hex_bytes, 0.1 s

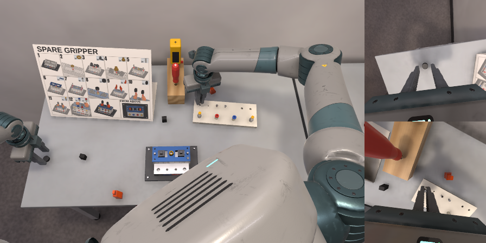R 80 1000 591, 0 100 0, 96 0 28, 7. L -508 1017 358, 0 100 0, -2 0 100, 39. Base. Camera 1053, 1 90 44, 100 -1 0

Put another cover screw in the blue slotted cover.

7627167A2800800800FF1800800800800800800B11800800800
